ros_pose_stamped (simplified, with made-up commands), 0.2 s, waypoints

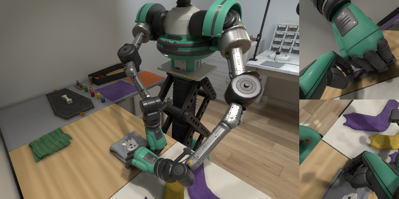R 406 142 795, -1 -56 -83, 2 83 -56, 0, tips 15 41 123, 21 56 125, 5 56 125, -12 53 122, -28 55 110. L 507 158 794, 10 -60 -79, -14 78 -61, 0, tips 16 -42 122, 21 -56 125, 5 -56 124, -12 -53 122, -28 -55 109. Base. Camera 771 537 1330, -59 -63 -50, -71 70 -5
right_pose: {position: {x: 0.4058, y: 0.1425, z: 0.7947}, orientation: {x: -0.009, y: -0.957, z: 0.291, w: 0.001}}
right_gripper: {position: 0.0000}
right_thumb: {thumb_x: 0.0152, thumb_y: 0.0412, thumb_z: 0.1228}
right_index: {index_x: 0.0213, index_y: 0.0561, index_z: 0.1248}
right_middle: {middle_x: 0.0045, middle_y: 0.0558, middle_z: 0.1245}
right_ring: {ring_x: -0.0125, ring_y: 0.0527, ring_z: 0.1219}
right_little: {little_x: -0.0278, little_y: 0.0552, little_z: 0.1096}
left_pose: {position: {x: 0.5074, y: 0.1576, z: 0.7935}, orientation: {x: -0.083, y: 0.943, z: -0.320, w: 0.025}}
left_gripper: {position: 0.0000}
left_thumb: {thumb_x: 0.0159, thumb_y: -0.0417, thumb_z: 0.1222}
left_index: {index_x: 0.0213, index_y: -0.0564, index_z: 0.1250}
left_middle: {middle_x: 0.0045, middle_y: -0.0562, middle_z: 0.1244}
left_ring: {ring_x: -0.0123, ring_y: -0.0531, ring_z: 0.1217}
left_little: {little_x: -0.0278, little_y: -0.0551, little_z: 0.1094}
base: {forward: 0.0000, left: 0.0000, turn_left: 0.000}

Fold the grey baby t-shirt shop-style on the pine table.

right_gripper: {position: 0.0105}
right_thumb: {thumb_x: 0.0152, thumb_y: 0.0335, thumb_z: 0.1248}
right_index: {index_x: 0.0208, index_y: 0.0601, index_z: 0.1258}
right_middle: {middle_x: 0.0036, middle_y: 0.0604, middle_z: 0.1256}
right_ring: {ring_x: -0.0125, ring_y: 0.0604, ring_z: 0.1219}
right_little: {little_x: -0.0278, little_y: 0.0619, little_z: 0.1096}
left_pose: {position: {x: 0.5074, y: 0.1577, z: 0.7935}, orientation: {x: -0.083, y: 0.943, z: -0.320, w: 0.025}}
left_gripper: {position: 0.0106}
left_thumb: {thumb_x: 0.0149, thumb_y: -0.0331, thumb_z: 0.1243}
left_index: {index_x: 0.0213, index_y: -0.0599, index_z: 0.1250}
left_middle: {middle_x: 0.0035, middle_y: -0.0602, middle_z: 0.1254}
left_ring: {ring_x: -0.0123, ring_y: -0.0604, ring_z: 0.1217}
left_little: {little_x: -0.0278, little_y: -0.0611, little_z: 0.1094}
